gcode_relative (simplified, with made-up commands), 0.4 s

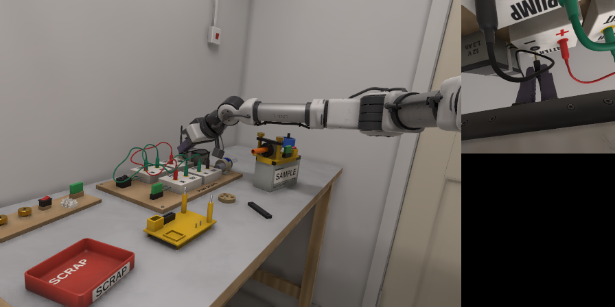R 946 -331 863, 77 -11 -63, 13 99 -2, 10. Base. Camera 377 411 1079, 46 -86 -23, -86 -49 10

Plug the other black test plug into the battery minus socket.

G91 G1 X-0.3 Y0.0 Z-10.6 A0.0 B0.0 C0.0 S0.0
